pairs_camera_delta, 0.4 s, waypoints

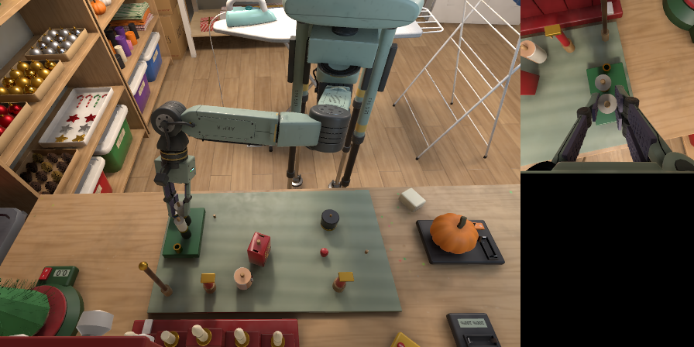R -213 91 781, -4 88 47, -98 -13 16, 24. Camera 1651, -4 -62 -78

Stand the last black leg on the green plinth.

position x=+1 y=+2 z=+2 rotation rx=+0.2 ry=-0.1 rz=-0.1 grip=-11
